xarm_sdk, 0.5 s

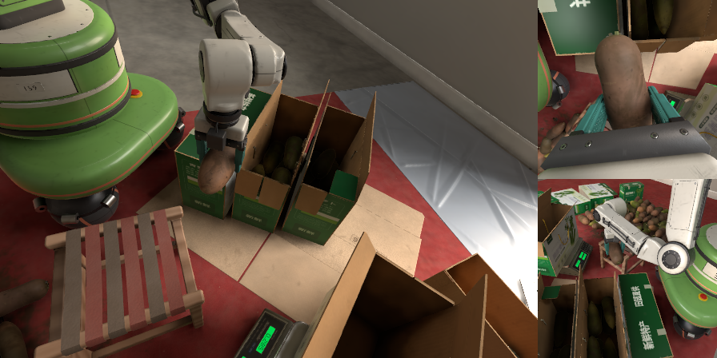R 511 -106 387, 0 2 -100, 99 15 0, 70. Camera 677 -476 823, -9 64 -76, 93 32 17
arm.set_servo_cartesian([511.4, -105.9, 386.9, 179.9, -1.2, 98.7])
arm.set_gripper_position(630)

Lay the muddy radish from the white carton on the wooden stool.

arm.set_servo_cartesian([465.8, -220.2, 373.4, 179.9, -1.9, 98.3])
arm.set_gripper_position(544)
